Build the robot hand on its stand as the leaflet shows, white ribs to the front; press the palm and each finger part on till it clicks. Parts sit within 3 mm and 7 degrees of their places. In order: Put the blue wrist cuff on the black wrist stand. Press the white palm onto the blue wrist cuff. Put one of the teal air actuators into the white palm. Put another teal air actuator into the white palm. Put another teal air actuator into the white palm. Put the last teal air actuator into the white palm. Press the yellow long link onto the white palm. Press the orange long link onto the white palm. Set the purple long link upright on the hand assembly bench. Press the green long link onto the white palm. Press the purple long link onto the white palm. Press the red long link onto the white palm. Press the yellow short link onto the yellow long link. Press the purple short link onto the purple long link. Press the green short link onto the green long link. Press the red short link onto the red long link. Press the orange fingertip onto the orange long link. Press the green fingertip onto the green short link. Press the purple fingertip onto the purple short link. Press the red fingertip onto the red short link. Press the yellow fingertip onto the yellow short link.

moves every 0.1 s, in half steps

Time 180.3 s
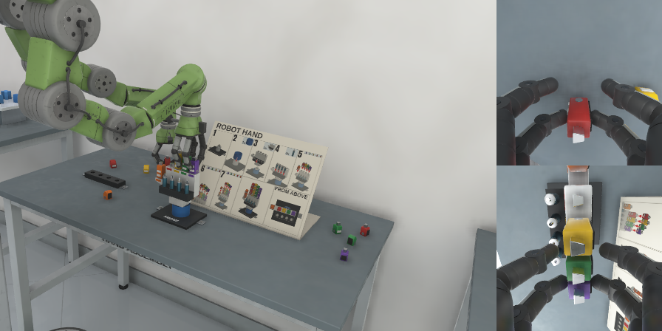C521 R464622570501600498546501589039t519473646i518528647m482520645r482480646e422581510 L433659659500600500403500477042t518529646i518471646m482482644r482518645e382573604

R499464496 L507424446500542500500
R502446494r500503499 L511418420500568500500
R510442489 L514418399499586502500
R533460475m500505500r500496500 L517422390499594502500
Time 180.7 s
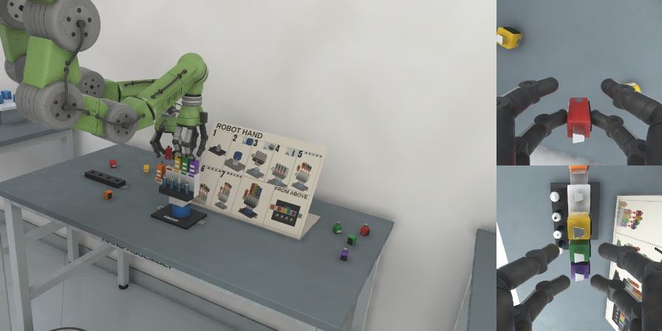C521 R465613569502600498546501589038t519473646i518527647m482519645r482482645e423576510 L435643645501600501402501520042t518529646i518471646m482482644r482518644e377574592

R559488460m500506501r500492501 L520424387499596502500
R580520442501502503500m500506501r500492501 L521428385499598502500
R589540426m500504501r500494501 L520428387499598504500
R575550405 L518428386499598504500
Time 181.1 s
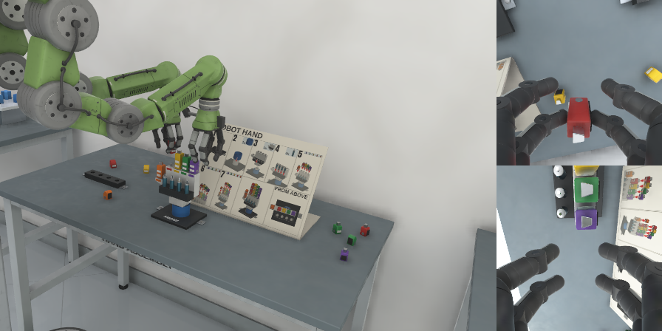C521 R480615559500600499546501589038t519473646i518527647m482525646r482475646e428576508 L439628622501600502436499577042t518529646i518471646m482482644r482518644e373573580

R554550391 L518426386497598503500
R528548383503500499500m500501500 L517426383497600503500
R511542388 L516426385499598502500
R503530415 L517434390499592502500
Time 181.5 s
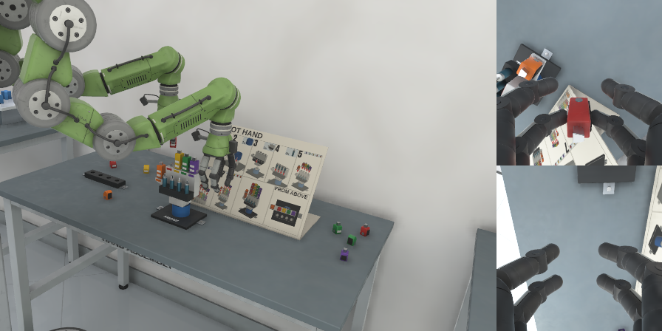C521 R488625536500600501546499589038t519473646i518527647m482526646r482474646e425583497 L442613599500600502500498600042t518529646i518471646m482482644r482518644e372568572

R501520446 L516444398497584501500e512482475
R499510477 L513468414497562503500
L511494434497538501500
L507526460497520501500
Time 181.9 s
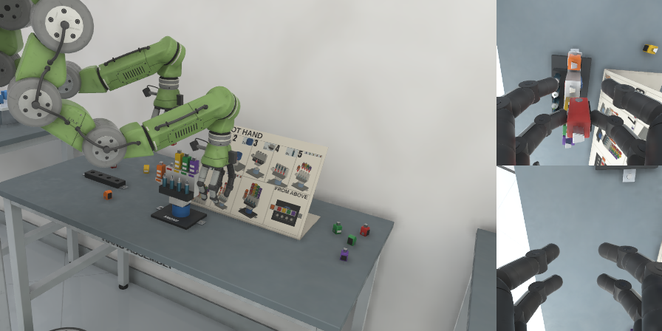C521 R489628529500600501546500589038t519473646i518527647m482527646r482473646e422585494 L446606581500600501543499590042t518529646i518471646m482482644r482518644e373566568

R498498499e502498501 L502550482e496524494
R496498499 L497558495
L496548499
L496526499501500498500
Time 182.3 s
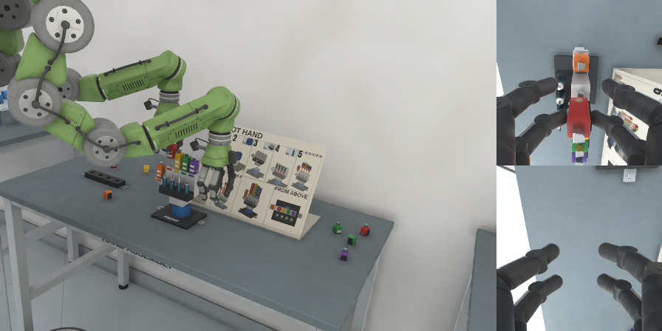C521 R489628529500600500546500589038t519473646i518527647m482527646r482473646e422585494 L446616579499600501547500588042t518529646i518471646m482482644r482518644e372571567

L498508499
hold
hold
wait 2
R497498501 L496500501
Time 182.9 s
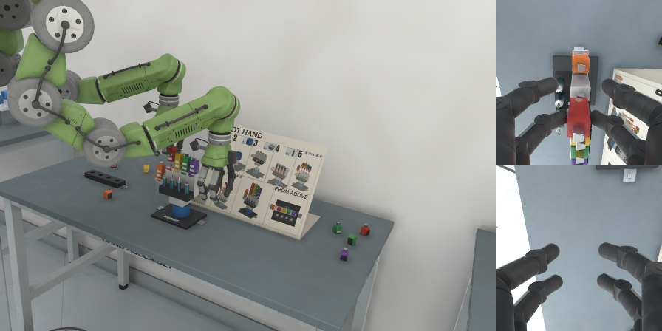C521 R489628529500600500546500589038t519473646i518527647m482527646r482473646e422585494 L446617579500600501547499588042t518529646i518471646m482482644r482518644e372572567

L495500503
R496498501
hold
hold
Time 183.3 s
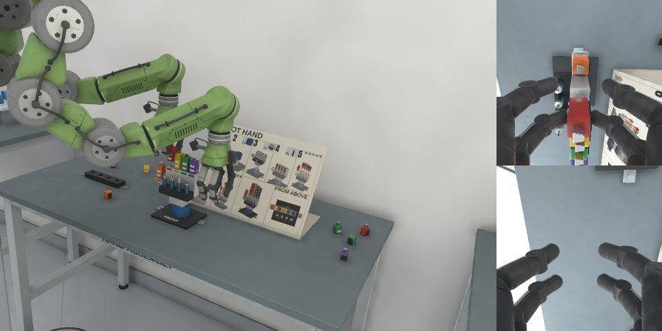C521 R488628529500600500546500589038t519473646i518527647m482527646r482473646e422585494 L446618579500600501547499588042t518529646i518471646m482482644r482518644e371573567

hold
L500502500
L501506503499502502500
L501510503
L500512500
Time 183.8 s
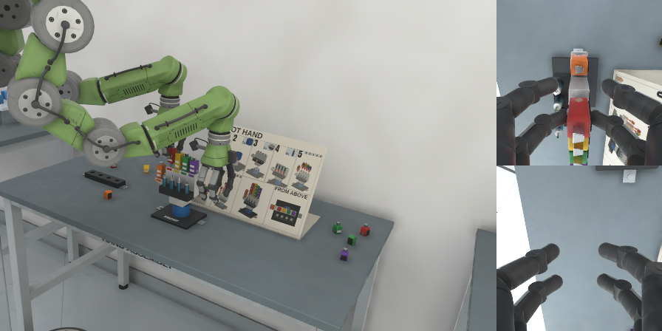C521 R488628529500600500546500589038t519473646i518527647m482527646r482473646e422585494 L446619580499600501547500588042t518529646i518471646m482482644r482518644e373573567

L498512499
L498510499
L496510499
L496512499
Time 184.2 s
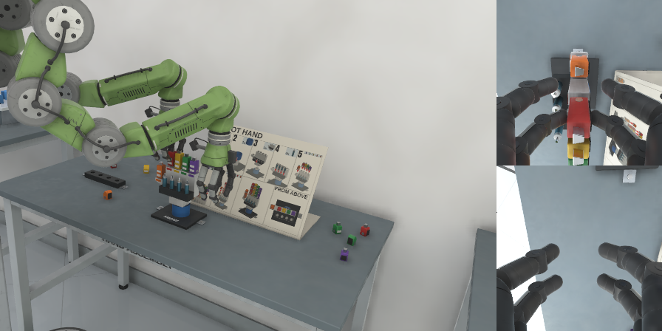C521 R488628529500600500546500589038t519473646i518527647m482527646r482473646e422585494 L446622580499600501547500588042t518529646i518471646m482482644r482518644e372574567

L497516501
L497518501
L496522499
L496524499
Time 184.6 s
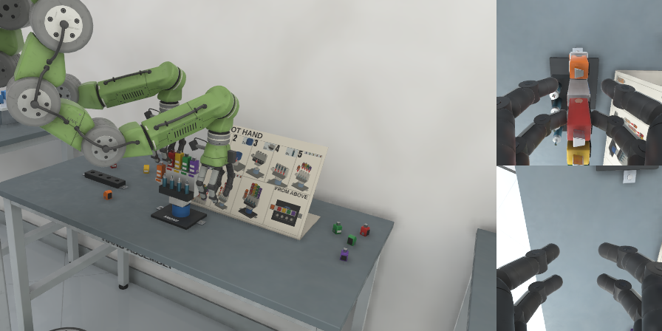C521 R488627529500600500546500589038t519473646i518527647m482527646r482473646e422585494 L446623580500600501547499588042t518529646i518471646m482482643r482518643e372575567

hold
hold
R500498500 L496500499
L496490499r500482494
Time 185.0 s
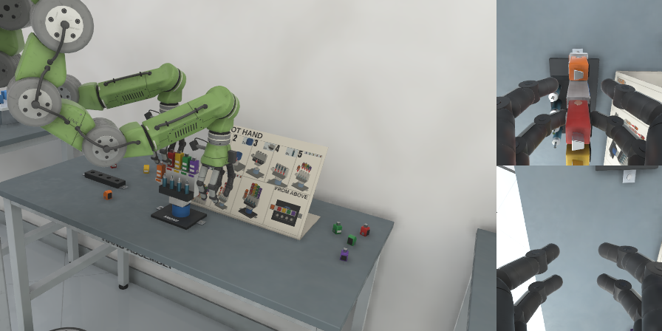C521 R488628529500600500546500589038t519473646i518527647m482527646r482473646e422585494 L446624580500600500547500588042t518529646i518471646m482482644r482517643e372576567

L496484499
L496478499
L498480499
L498482499
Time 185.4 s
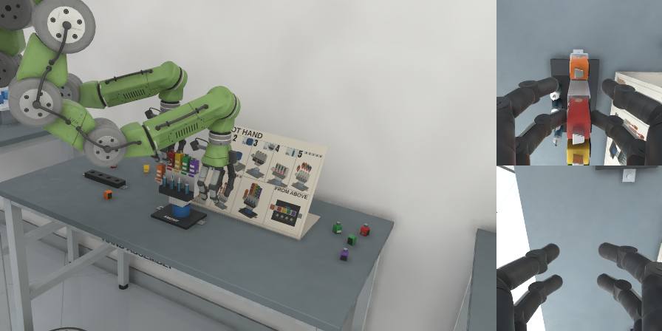C521 R489628529500600500546500589038t519473646i518527647m482527646r482473646e422585494 L446623580498600501547500588042t518529646i518471646m482482645r482518645e372575567

hold
hold
L498494499m500515494r500485494
L498496499m500505498r500495498
L498498499m500499500r500501500
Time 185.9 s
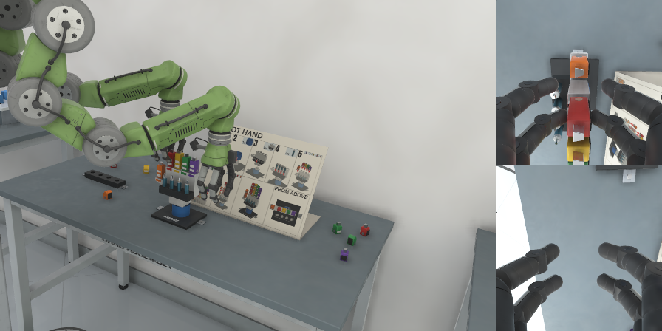C521 R488627529500600500546500589038t519473646i518527647m482527646r482473646e422585494 L446622580499600501547500588042t518529646i518471646m482481645r482519645e372574567

Lt500502500i500498500m500499500r500501500
Lt500501500i500499500m500499500r500501500
L496498499t500499500i500501500
L496482501
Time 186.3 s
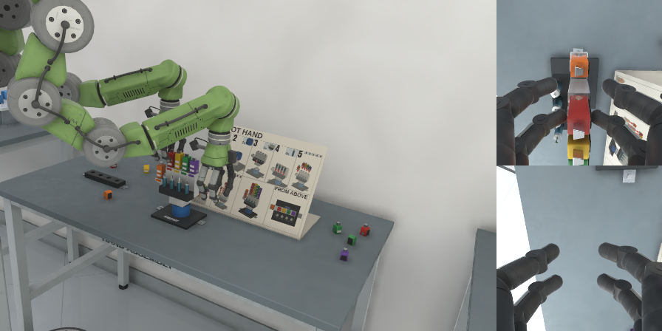C521 R488628529500600500546500589038t519473646i518527647m482527646r482473646e422585494 L446621580499600501547500588043t518529646i518471646m482480645r482520646e372574567

L496462501
L496444507
L492440518m500493500r500507500
L484462549500502500500m500492501r500508501
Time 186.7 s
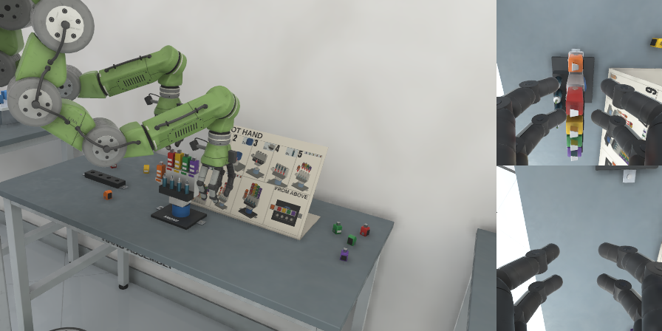C521 R488627529500600500546500589038t519473646i518527647m482527646r482473646e422585494 L446611582500600501547500588041t518528646i518472646m482477645r482523646e373569568

L476498581498504499500t500501500
L475532610497506501500i500499500m500496501
L481550624500506500500
L500558628502506501500r500501500
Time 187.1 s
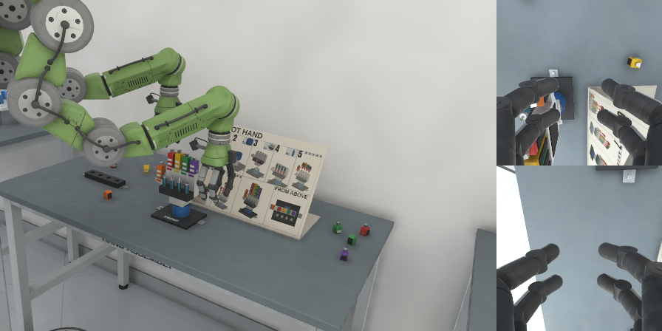C521 R488627529500600500546500589038t519473646i518527647m482527646r482473646e422585494 L442618605499600499551501586042t518529646i518471646m482472647r482528646e373572574

L522564625503506499500
L546568616503508499500
L557576603503508497500
L550592579503506497500
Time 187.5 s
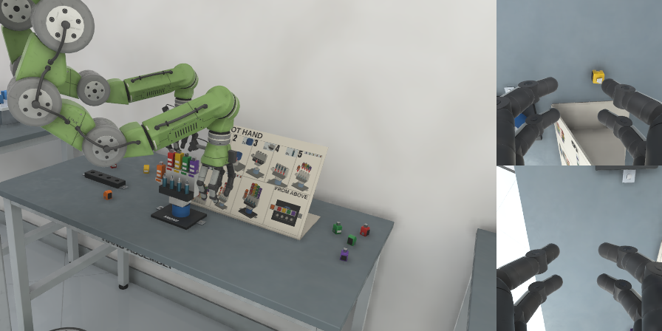C521 R488628529500600500546500589038t519473646i518527647m482527646r482473646e422585494 L451633628498600498555502583043t518529646i518471646m482472647r482529646e385575587

L535604553503506497500
L517590526
L506560508
L501530498
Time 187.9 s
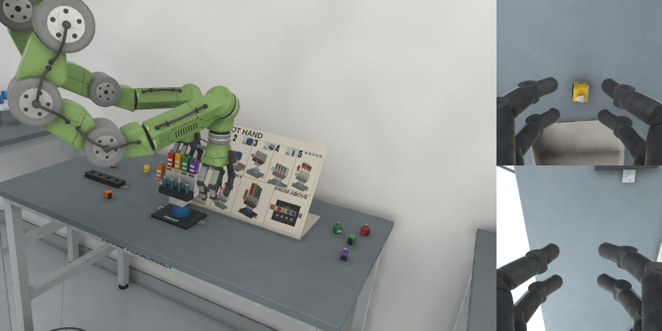C521 R488628529500600500546500589038t519473646i518527647m482527646r482473646e422585494 L455649633499600499557502582043t518529646i518471646m482472647r482529646e391576592

hold
L501500498
hold
L498502499
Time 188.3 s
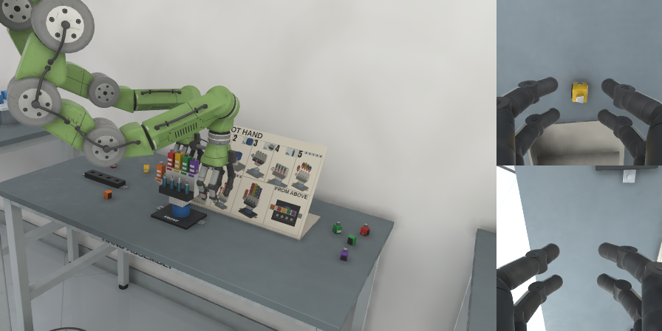C521 R488627529500600500546500589038t519473646i518527647m482527646r482473646e422585494 L455650633500600500557501582043t518529646i518471646m482472647r482529646e390577592

L498520499503502499500
L499538497
L499552497
L500552500
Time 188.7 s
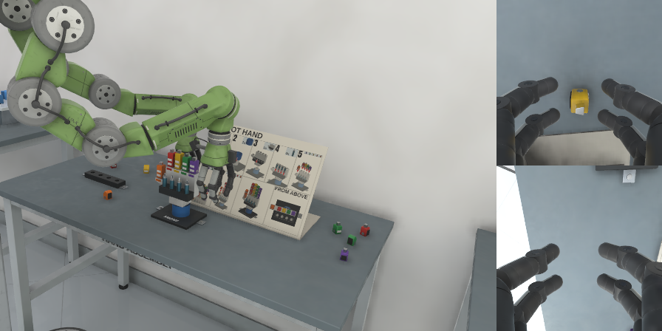C521 R488627529500600500546500589038t519473646i518527647m482527646r482473646e422585494 L455658633500600500558500582043t518529646i518471646m482472647r482529646e391578592

L498544499
L498528499
L498514499
hold
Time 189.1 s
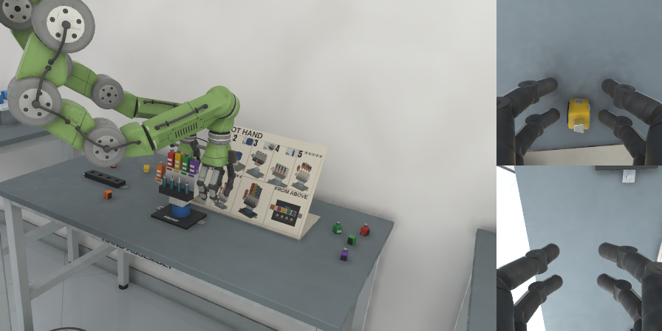C521 R488628529500600500546500589038t519473646i518527647m482527646r482473646e422585494 L455664633500600500558500582043t518529646i518471646m482472647r482529646e393578593

hold
hold
Lm500511501r500489501
Lm500521493r500479493
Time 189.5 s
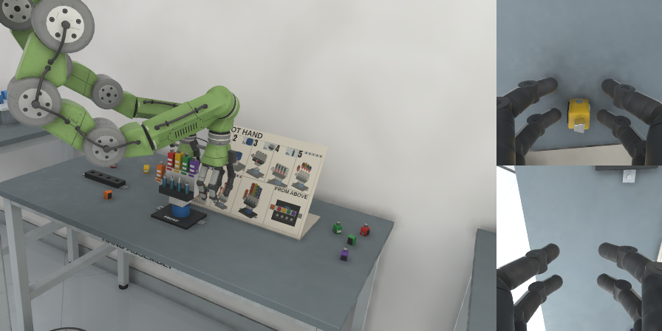C521 R488627529500600500546500589038t519473646i518527647m482527646r482473646e422585494 L455664633500600501558500582043t518529646i518471646m482476647r482524647e393578593

Lm500521493r500479493
Lm500520492r500480492
Lm500520491r500480491
hold
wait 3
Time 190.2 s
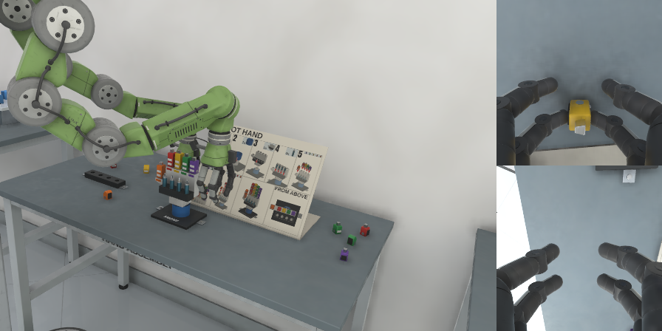C521 R488627529500600500546500589038t519473646i518527647m482527646r482473646e422585494 L455664633500600501558500582043t518529646i518471646m482483644r482517644e393578593

R502504486500504500500t500498500i500502500m500502500r500498500 L499482497500498500500
R508508469500508500500 L499464497500490500500
R517516440500516500500r500498500 L497444495501472498500
R525524418500526500500 L496432492500452500500
